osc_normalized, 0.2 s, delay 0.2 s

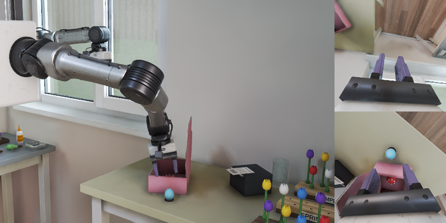R 343 -505 1049, 13 -13 -98, -65 73 -18, 58. L 502 -28 1333, 0 0 -100, 0 100 0, 28. Base. Camera -834 -1342 1573, 80 57 -21, 58 -81 2

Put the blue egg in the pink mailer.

[-0.004, -0.005, -0.005, 0.000, 0.000, 0.000, -0.23, 0.000, 0.000, 0.000, 0.000, 0.000, 0.000, 0.40, 0.000, 0.000, 0.000]
